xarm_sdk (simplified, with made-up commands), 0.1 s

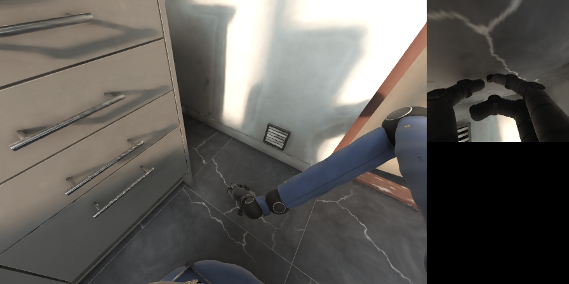R 634 -24 33, 71 23 -67, -4 96 29, 1, tips 0 -37 167, 15 -2 169, -15 -25 119. Base. Head 10 45. Camera 134 11 865, 69 12 -71, 17 -99 0
arm.set_servo_cartesian([633.7, -23.9, 33.3, 156.6, 43.2, 165.9])
arm.set_gripper_position(7)
arm.move_thumb(0.0, -37.0, 167.0)
arm.move_index(15.2, -1.6, 168.9)
arm.move_middle(-15.2, -25.1, 118.9)
base.move(0.0, 0.0, 0.0)
head.move(9.9, 45.1)

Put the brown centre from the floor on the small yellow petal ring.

arm.set_servo_cartesian([634.6, -21.7, 33.8, 156.5, 43.3, 165.8])
arm.set_gripper_position(3)
arm.move_thumb(0.0, -36.6, 167.8)
arm.move_index(15.2, -1.0, 169.7)
arm.move_middle(-15.2, -25.0, 118.9)
head.move(9.8, 45.1)
